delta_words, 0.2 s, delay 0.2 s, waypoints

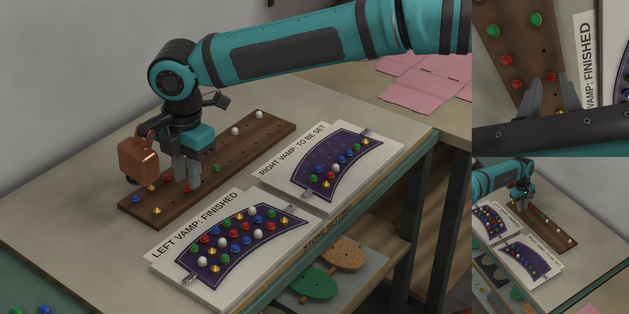R -109 785 1023, 0 100 0, 77 0 -64, 26. Camera 1648, -2 59 81, 100 3 0

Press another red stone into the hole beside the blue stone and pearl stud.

R left 1 down 16 away 1 tipaway 0
